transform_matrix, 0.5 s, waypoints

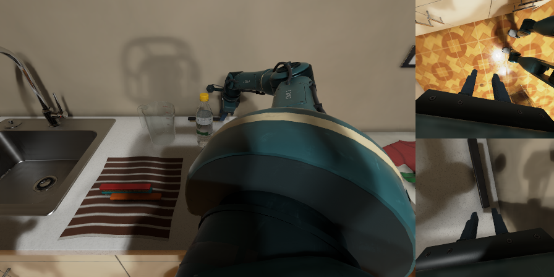R 330 -803 959, 32 -26 -91, 38 -84 38, 31. L 401 104 1052, 0 0 -100, -100 -1 0, 34. Base. Head -65 38. Camera 66 -78 1422, 33 -72 -61, -91 -42 0
right matrix: 0.865 0.385 0.323 0.330 0.472 -0.842 -0.260 -0.803 0.172 0.377 -0.910 0.959; gripper: 0.031
left matrix: 0.007 -1.000 -0.002 0.401 -1.000 -0.007 0.005 0.104 -0.005 0.002 -1.000 1.052; gripper: 0.034
base: 0.000 0.000 0.000
head: -1.136 0.662

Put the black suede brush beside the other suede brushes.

right matrix: 0.867 0.381 0.321 0.351 0.469 -0.842 -0.268 -0.805 0.168 0.383 -0.909 0.948
head: -1.134 0.662
